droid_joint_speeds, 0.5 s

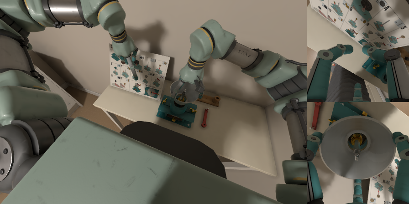R joints 86 13 -77 104 -137 128 137, 437 2 242, -1 1 -100, 5 100 0, 137, tips 0 -77 147, 66 38 148, -67 38 148. L joints 118 60 -109 123 -123 98 13, 471 304 299, 31 6 -95, 90 -35 28, 78, tips 0 19 146, 17 -10 147, -90 -52 134. Torso joints 476. Base. Camera 91 28 637, 49 20 -85, 37 -93 0

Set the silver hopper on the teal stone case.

[-0.08, 0.01, -0.04, 0.01, -0.05, -0.06, 0.03, 0.14, 0.000, 0.000, 0.000, 0.000, 0.000, 0.000, 0.000, 0.000, 0.000, 0.00, 0.00, 0.00, 0.00, 0.00, 0.00, 0.00, 0.45, 0.000, 0.000, 0.000, 0.000, 0.000, 0.000, 0.000, 0.000, 0.000, 0.000, 0.000, 0.000, 0.000]
